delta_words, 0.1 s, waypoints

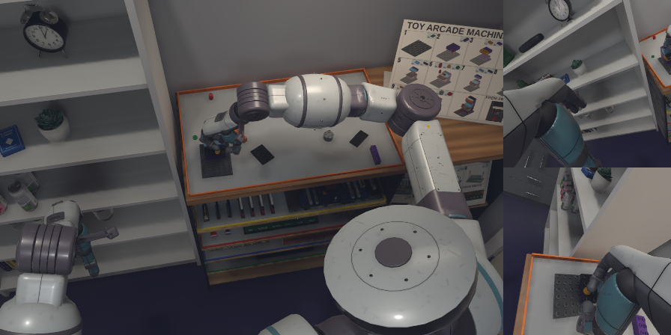R -86 1106 795, 12 99 -4, -92 13 38, 9, tips 24 37 133, 26 79 135, 9 55 93. L -370 908 406, 0 100 0, 48 0 -88, 119, tips 21 14 152, 30 -130 154, 6 -130 154. Camera 1183, 0 83 55, 100 0 0

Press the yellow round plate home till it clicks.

R down 10t500500500i500500500m500500500 L near 1
